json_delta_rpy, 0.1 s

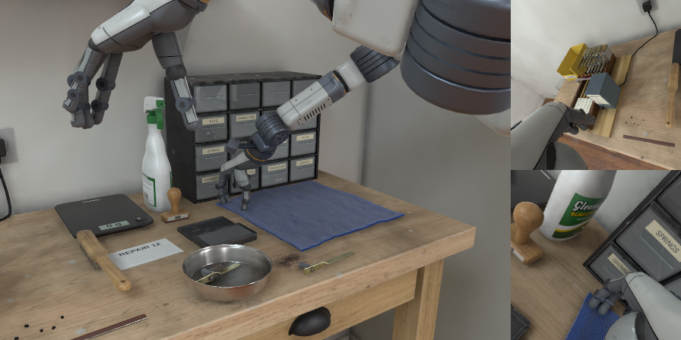R 548 -317 16, 1 1 -100, 84 -54 0, 50, tips 15 14 124, 24 79 125, 6 79 125, -10 40 66, -21 39 59. L 510 242 322, 0 0 -100, -100 0 0, 96, tips 15 12 123, 21 -106 124, 4 -106 125, -13 -107 122, -28 -104 102. Camera 280 721 414, 20 -94 -28, -98 -21 1

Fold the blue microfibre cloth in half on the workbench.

{"right": {"position": {"x": -1.0, "y": 0.6, "z": 0.2}, "grip": 0.42, "thumb": {"thumb_x": -0.2, "thumb_y": 2.8, "thumb_z": 0.0}, "index": {"index_x": -0.1, "index_y": -2.8, "index_z": -0.1}, "middle": {"middle_x": -0.1, "middle_y": -2.3, "middle_z": -0.1}}}
